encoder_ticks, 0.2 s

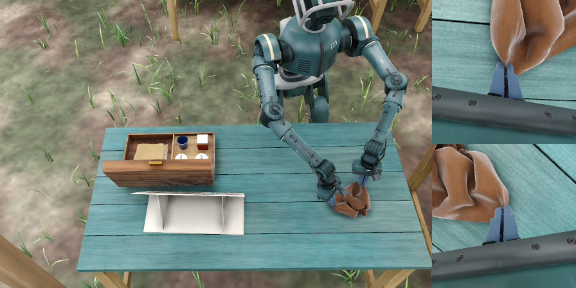R joints 83 15 -99 45 96 -58 -8, 671 -115 45, 26 21 -94, 61 -79 -1, 2. L joints 88 7 -109 52 95 -64 23, 617 47 40, 17 -6 -98, -39 -92 -1, 3. Torso joints 369. Base. Camera 1305 -706 1558, -57 11 -82, 24 97 -4
2992,2217,924,2558,3142,1387,1952,2,3045,2125,812,2638,3134,1316,2305,3,369,0,0,2048

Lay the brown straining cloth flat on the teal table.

3061,2280,895,2704,3112,1361,2142,0,3085,2143,824,2676,3147,1285,2316,3,373,0,0,2048
